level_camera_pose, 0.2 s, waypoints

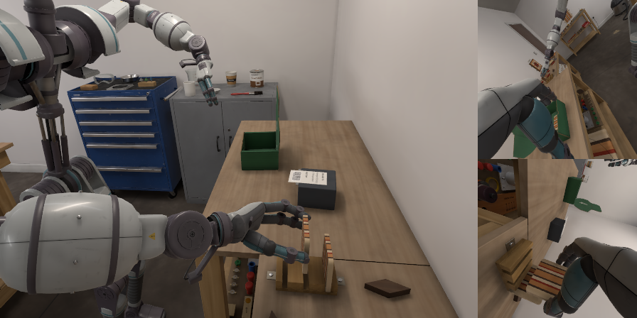R 104 439 486, 94 31 -16, 17 0 99, 86, tips 21 5 153, 30 111 155, 6 112 155. L -135 346 1264, 29 95 -13, -7 16 98, 119, tips 21 14 152, 30 -130 153, 6 -130 154. Base. Camera 559, -3 45 89, 100 6 0
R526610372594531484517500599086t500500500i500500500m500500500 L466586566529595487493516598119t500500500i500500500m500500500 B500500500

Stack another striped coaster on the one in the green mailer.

R522598375593533484517500599071t500509500i500494501m500498500
